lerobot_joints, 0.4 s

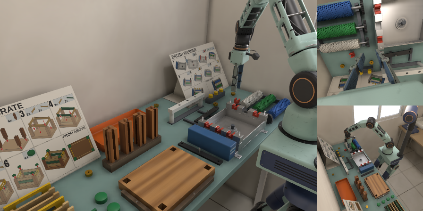R joints 26 37 -20 94 15 52 -58, 432 -337 152, -1 1 -100, -12 99 1, 42. Torso joints 385. Base. Camera -110 820 654, 61 -66 -45, -73 -68 0
{"j1.pos": 25.7, "j2.pos": 37.4, "j3.pos": -19.6, "j4.pos": 94.2, "j5.pos": 14.8, "j6.pos": 51.8, "j7.pos": -57.8, "grip.pos": 30, "t1.pos": 385.3, "forward.pos": 0.0, "left.pos": 0.0, "turn_left.pos": 0.0}

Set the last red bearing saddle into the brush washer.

{"j1.pos": 34.2, "j2.pos": 52.0, "j3.pos": -19.1, "j4.pos": 71.3, "j5.pos": 17.4, "j6.pos": 59.7, "j7.pos": -64.4, "grip.pos": 30, "t1.pos": 385.9, "forward.pos": 0.0, "left.pos": 0.0, "turn_left.pos": 0.0}
